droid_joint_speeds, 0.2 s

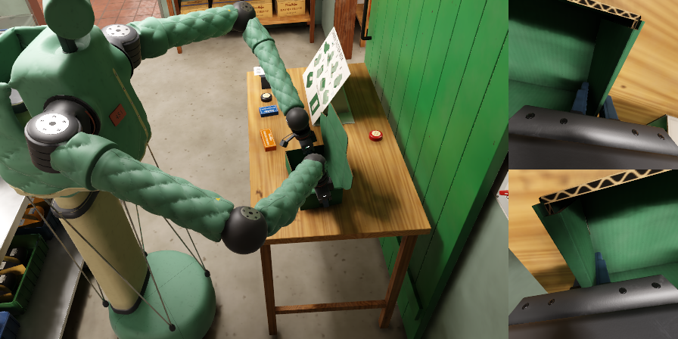R joints 75 18 -107 87 63 -62 61, 792 68 19, 22 6 -97, -30 95 0, 9. L joints 79 52 -111 107 56 -61 86, 728 294 45, 25 7 -97, -29 96 -1, 19. Torso joints 853. Base. Camera 749 -1006 1263, -14 70 -70, 99 13 -7

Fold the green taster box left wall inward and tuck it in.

[0.00, 0.00, 0.00, 0.00, 0.00, 0.00, 0.00, 0.94, -0.06, 0.00, -0.01, -0.05, -0.05, 0.06, 0.00, 0.83, -0.002, 0.000, 0.000, 0.00]
